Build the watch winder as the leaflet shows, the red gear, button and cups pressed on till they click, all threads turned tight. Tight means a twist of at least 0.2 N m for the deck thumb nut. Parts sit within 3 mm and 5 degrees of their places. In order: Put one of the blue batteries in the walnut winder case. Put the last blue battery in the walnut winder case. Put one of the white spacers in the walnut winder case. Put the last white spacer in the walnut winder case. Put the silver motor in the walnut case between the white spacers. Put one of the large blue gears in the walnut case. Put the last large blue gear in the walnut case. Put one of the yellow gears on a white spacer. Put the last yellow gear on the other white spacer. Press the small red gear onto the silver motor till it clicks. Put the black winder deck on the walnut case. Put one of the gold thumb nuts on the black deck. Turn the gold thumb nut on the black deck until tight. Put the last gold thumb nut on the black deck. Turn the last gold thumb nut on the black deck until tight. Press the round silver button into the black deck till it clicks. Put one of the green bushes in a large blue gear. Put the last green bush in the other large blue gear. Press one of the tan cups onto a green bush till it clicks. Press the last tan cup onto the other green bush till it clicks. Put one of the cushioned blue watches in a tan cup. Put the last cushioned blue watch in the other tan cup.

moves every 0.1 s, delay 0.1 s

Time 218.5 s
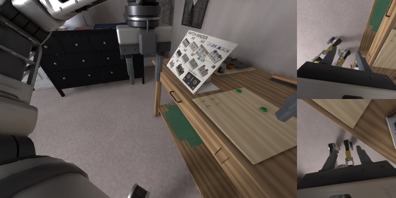C541 R573541279500600500589500455060e616495221 L500541315500600500597500524061e431507322 E527541

B500500584
B500500582
B500500581
B500500579
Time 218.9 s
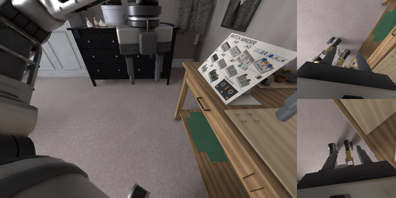C541 R573541279500600500589500455060e616495221 L500541315500600500597500524061e431507322 E527541

B500500575
B500500571
B500500567
R500500499 B500500562
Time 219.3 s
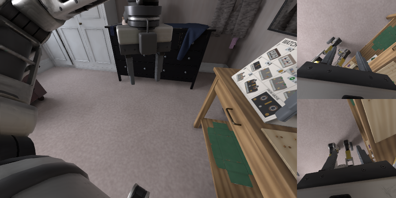C541 R573541279500600500589500455060e616495221 L500541315500600500597500524061e431507322 E527541

B500500555
B500500549
B500500542
L501500500 B500500535
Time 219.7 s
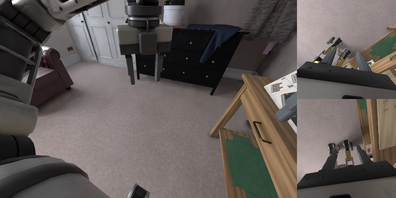C541 R573541278500600500589500455060e616496221 L500541315500600500597500524061e431507322 E527541

B500500527
B500500520
R501500500 B500500512
R501500499 L501500500500501500500
